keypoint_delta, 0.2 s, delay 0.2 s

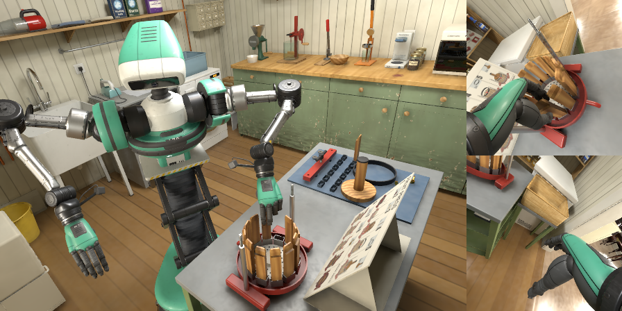R -490 672 595, 0 100 -1, 63 0 -77, 96, tips 15 -12 123, 21 105 125, 4 106 125, -12 107 122, -28 104 102. L 41 663 708, 1 100 0, -7 0 100, 24, tips 15 -27 125, 23 -67 126, 6 -66 125, -10 -41 61, -22 -40 56. Base. Camera 808, -5 50 86, 99 10 0

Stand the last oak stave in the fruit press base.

R500500500t500500500i500501500m500500500r500500500l500500500 L500478500500500504500500495t500500500i500500500m500500500r500502503l500500503 B500500500
